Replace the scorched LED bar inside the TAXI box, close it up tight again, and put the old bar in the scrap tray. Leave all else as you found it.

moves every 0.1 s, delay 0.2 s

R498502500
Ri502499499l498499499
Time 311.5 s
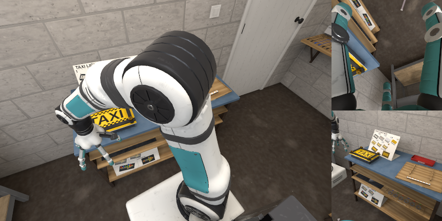C549 R427653333500600500412500453158t500410647i585472647m553573647r447573647l415472647e498532295 E472550

Ri510497495l490497495
Ri519494490l481494490
Ri518494489l482494489
R498501501i517495487l483495487
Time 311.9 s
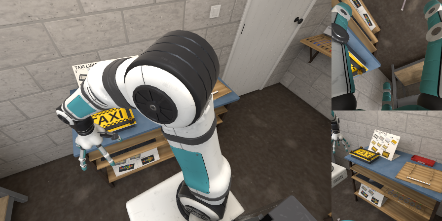C549 R428653333500600500412500453158t500410647i595469642m553573647r447573647l405469642e499531294 E472550

hold
Ri509497492l491497492
hold
Ri504499496l496499496
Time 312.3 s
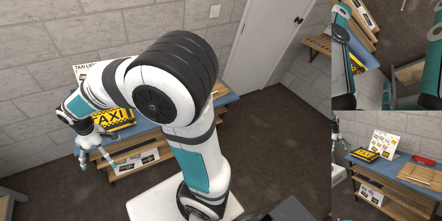C549 R427653333500600500412500453158t500410647i608465633m553573647r447573647l392465633e498532294 E472550

R498502502501506500500i502499498l498499498
R497502503502517500500
R497501505503527501500
R497501507504535502500
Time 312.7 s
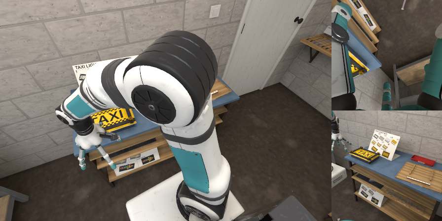C549 R427653333500600502407500464158t500410647i613463629m553573647r447573647l387463629e497532294 E472550

R497501507505539503500
R497502507505539504500
R497502507505539505500
R497502507505539505500
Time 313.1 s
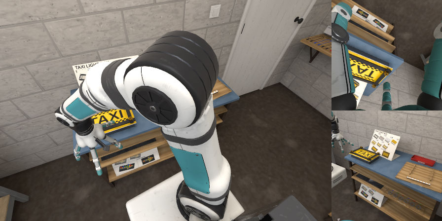C549 R426653336498600509402497517158t500410647i613463629m553573647r447573647l387463629e498531294 E472550

R497501506504535505500
R497501505503528505500
R498501503502518503500
hold
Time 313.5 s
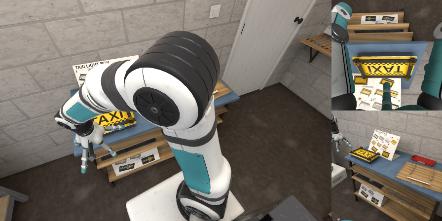C549 R426653339497599516423487563158t500410647i613463629m553573647r447573647l387463629e498531293 E472550

hold
R498502501500500500500
hold
R499501501500503500500
R503501502502513499500
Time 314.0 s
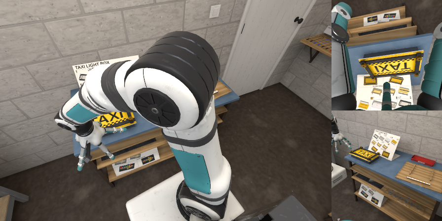C549 R426653339497598517427486567158t500410647i613463629m553573647r447573647l387463629e498531293 E472550

R507501504503525498500
R509502505505535498500
R510502506507539498500
R509502505508536499500
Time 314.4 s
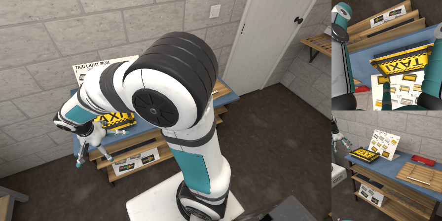C549 R429653341505598521453484587158t500410647i613463629m553573647r447573647l387463629e497532293 E472550

R507501505507529499500
R504501503504517499500
hold
R499502501501501500500
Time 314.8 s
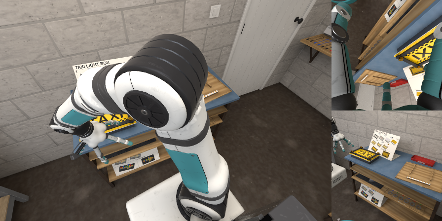C549 R433653342516595525492476597158t500410647i613463629m553573647r447573647l387463629e494532294 E472550

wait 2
R498501500
hold
R497502500
R496503500
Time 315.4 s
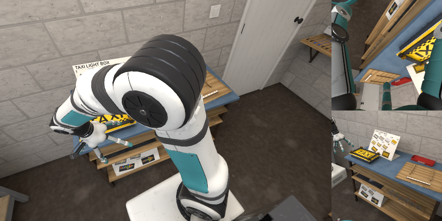C549 R434653342516595526493475597158t500410647i613463629m553573647r447573647l387463629e494532294 E472550

R496502499
hold
hold
R498502501
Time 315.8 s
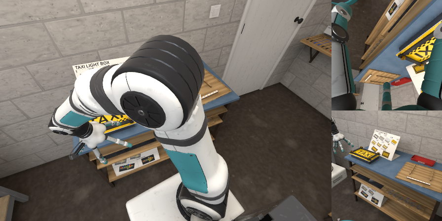C549 R433653342516595526493475597158t500410647i613463629m553573647r447573647l387463629e494533294 E472550

hold
B504497500
B513492496
B525484491
R503500503499500500500 B537476485
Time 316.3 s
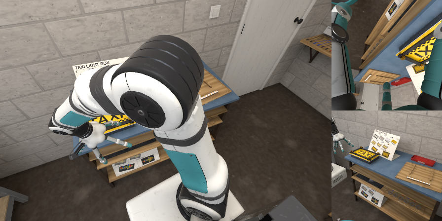C549 R434654343517595526493474596158t500410647i613463629m553573647r447573647l387463629e496532295 E472550

B545469481
B549465479
R502499501 B550465479
B548467481
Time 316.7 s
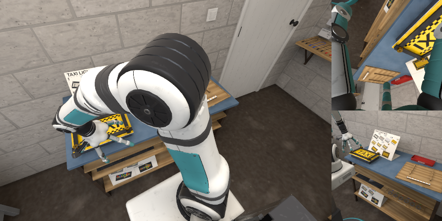C549 R437654343517595526493475597158t500410647i613463629m553573647r447573647l387463629e500531294 E472550

B543471483
B536477486
B526484490
B515491494
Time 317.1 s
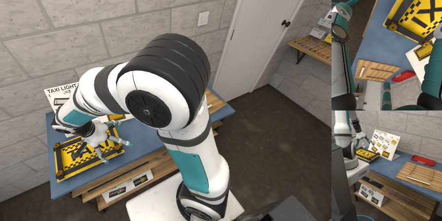C549 R436654342517595525493476597158t500410647i613463629m553573647r447573647l387463629e499532292 E472550

hold
hold
hold
hold
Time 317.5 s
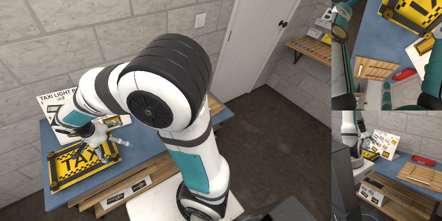C549 R436653342517595526493475597158t500410647i613463629m553573647r447573647l387463629e500531293 E472550

hold
hold
hold
hold
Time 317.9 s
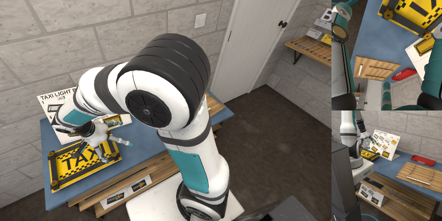C549 R436654343517595525493475597158t500410647i613463629m553573647r447573647l387463629e499531294 E472550

R501501500
R502507500e499508500
R502516500e500517500
R501522499e499522500
R501523500e498522501
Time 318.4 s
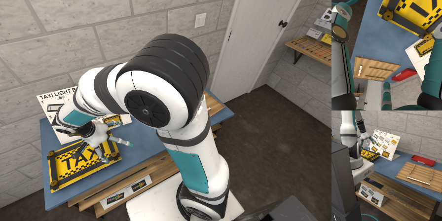C549 R436654343517595526493475597158t500410647i613463629m553573647r447573647l387463629e499532294 E472550

R501521500e499521500
R502516500e502520499
Re502512499
hold
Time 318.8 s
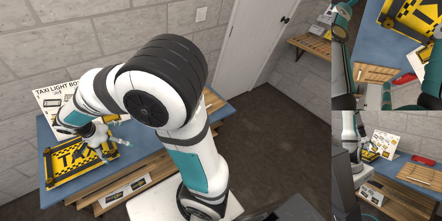C549 R436654343517595526493475597158t500410647i613463629m553573647r447573647l387463629e499532294 E472550

hold
hold
hold
E501500
E516501
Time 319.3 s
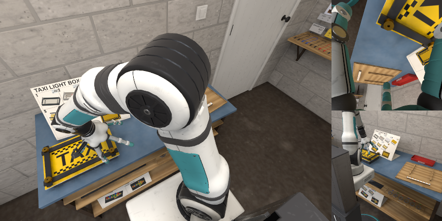C549 R436654343517595526493475597158t500410647i613463629m553573647r447573647l387463629e500531294 E472550

E545504
E579507
E605509
E613509
R501500499 E600508
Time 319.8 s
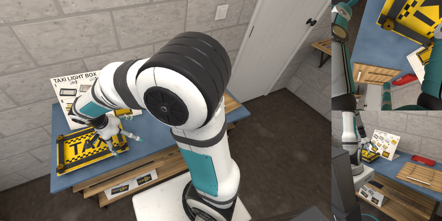C550 R460653353522595522513475596158t500410647i613463629m553573647r447573647l387463629e512531293 E483551

E569506
hold
hold
hold
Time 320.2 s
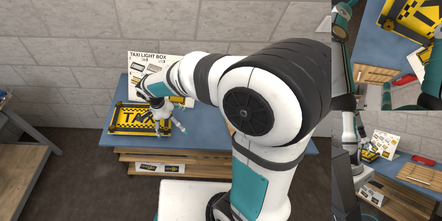C552 R509653359528595511549475584158t500410647i613463629m553573647r447573647l387463629e533531283 E506553

hold
hold
hold
R495499504501504501500t500501500
R488500509503510503500t500504500m498497500r502497500
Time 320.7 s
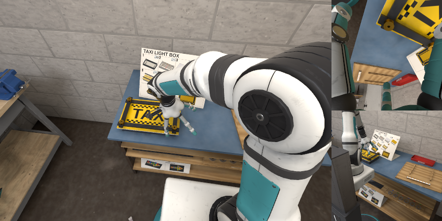C552 R513653359529595511552475582158t500410647i613463629m553573647r447573647l387463629e535531282 E508553

R478501516504517505500t500508500m496494500r504494500
R472501521505522507500t500510500m494492500r506492500
R468501525505524507500t500510500m494492500r506492500
R466501525505525508500t500508500m494492500r506492500
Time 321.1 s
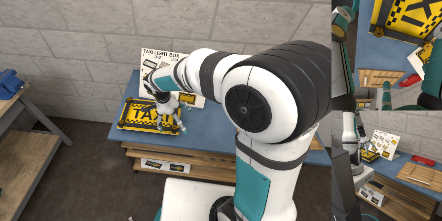C552 R504653366525596510570475567148t500418647i613463629m548566647r452566647l387463629e531534288 E508553

R465502525505526508500t500506500m494491500r506491500
R466501525505527508500t500505500m494491500r506491500
R466501526504527507500t500505500m498497500r502497500
R466501526503526507500t500506500m498497500r502497500
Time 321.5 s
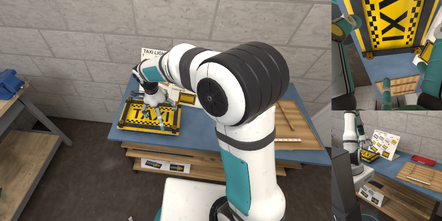C552 R489655377518598508592480533124t500428647i613463629m541556647r459556647l387463629e524540298 E508553

R466502525503526507500t500507501i498501502m494492500r506492500l502501502
R466501525502527507500t500497500i499500500m500500499r500500499l501500500
R466501525502527506500t500498500m500501500r500501500
R466501526501526506500t500500499i501500499m501501500r500501500l499500499
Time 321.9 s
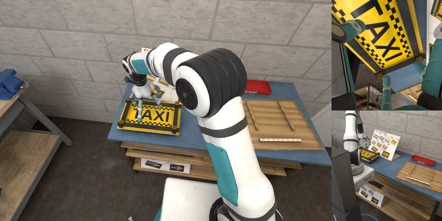C552 R474656389511599505599489493112t500434648i612464630m537550647r463550647l388464630e517549308 E508553

R466501525501526506500t500503499m500501500r500501500
R466501525500527506500
R467501524500526505500t500501500
R470502523499524505500
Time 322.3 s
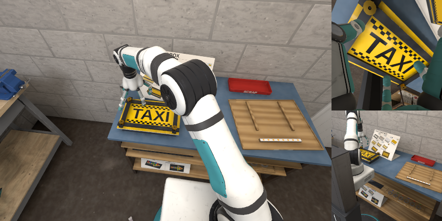C552 R459656400505600502589496454115t500434646i613463629m538553647r462553647l387463629e510563317 E508553

R478501517499519504500
R486500511500512503500
R493498504500506501500
hold
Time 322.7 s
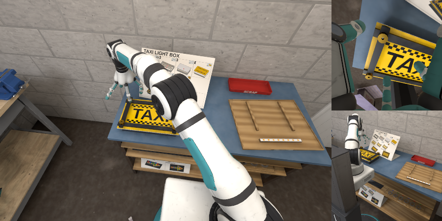C552 R449657408500600500573500431115t500434647i613463629m538553647r462553647l387463629e505578324 E508553

R501499499
hold
R501500499t500502500m499499500r501498500
R501507499501499501500t500505500m497496500r503496500
R500515499t500508500m495493500r505493500
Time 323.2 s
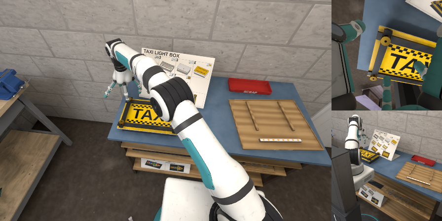C552 R448657408501600500571499430115t500434647i613463629m538553647r462553647l387463629e504580324 E508553

R500518499t500510500m494491500r506492500
R500517498t500508500m494491500r506491500
R501509498t500507500m494491500r506491500
Rt500508500m493491500r507490500
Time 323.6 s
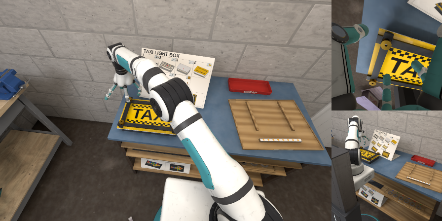C552 R447664409500600500572500431096t500444647i613463629m533545647r467545647l387463629e504582325 E508553

Rt500510500m493490500r507490500
R501499499t500511500m493490500r507490500
Rt500511500m493490500r507491500
Rt500511500m493490500r507491500
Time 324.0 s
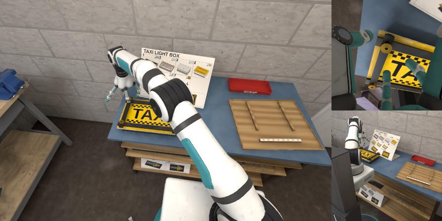C552 R447666408500600500572500431070t500455647i613463629m525534647r475534647l387463629e504582325 E508553

Rt500510500m493491500r507491500
Rt500510500m497495500r503495500
Rt500505500m497496500r503496500
Rt500501499m499499499r501498499
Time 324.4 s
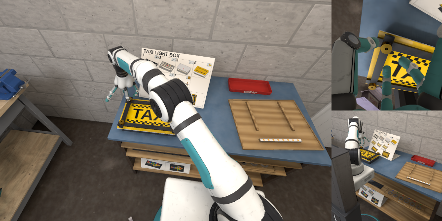C552 R447666409500600500572500431043t500469647i613463629m517523647r483523647l387463629e504582325 E508553

Rt500507497i498501502m495493497r505493497l502501502
Rt500501500i501500500m499499500r501499500l500499500
Rt500502499i500500501m498498499r502498499l500500501
Rt500510495i496501503m494492495r506492495l504501503
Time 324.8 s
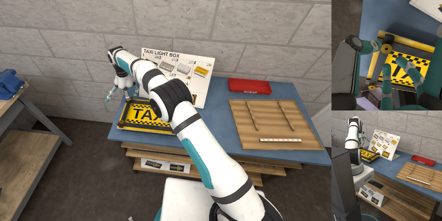C552 R447666409500600500572500431031t500475645i612464630m514519645r487519645l388464630e504582325 E508553

R502498498t500500501i500499500m501502501r499502501l499500500
R503497497i502499498m503504502r497504502
R504496497
hold
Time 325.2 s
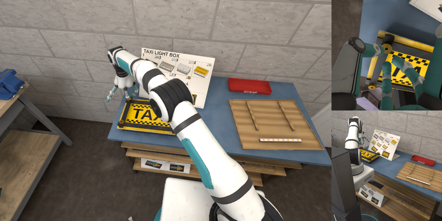C552 R448666408500600500572500431025t500479645i612463630m512517645r488517645l389464631e504581325 E508553

R502498498i502500498
hold
Ri503499497
hold
